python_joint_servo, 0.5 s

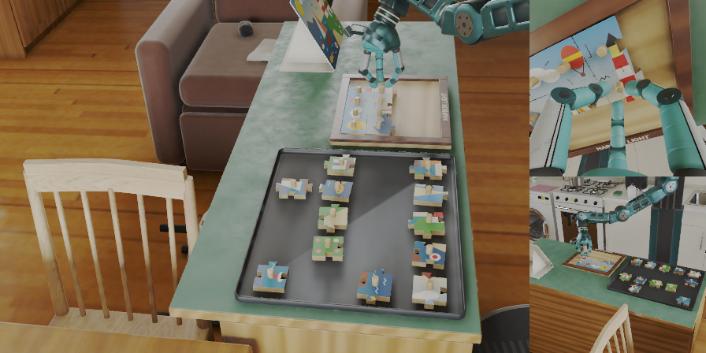R joints 64 55 42 39 -96 94, 390 -475 59, -1 0 -100, -89 -46 1, 22, tips 0 -20 153, 17 10 153, -17 10 152. Torso joints 625. Base. Camera 618 1096 879, 5 -82 -57, -100 0 -7
arm.servo_j([1.111, 0.963, 0.735, 0.688, -1.681, 1.641])
arm.gripper.move(0.022)
arm.move_thumb(0.000, -0.020, 0.153)
arm.move_index(0.017, 0.010, 0.153)
arm.move_middle(-0.017, 0.010, 0.152)
torso.move(0.625)
base.move(0.000, 0.000, 0.000)

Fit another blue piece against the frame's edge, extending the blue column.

arm.servo_j([0.843, 0.915, 0.889, 0.588, -1.602, 1.906])
arm.move_thumb(0.000, -0.019, 0.153)
arm.move_middle(-0.017, 0.009, 0.152)
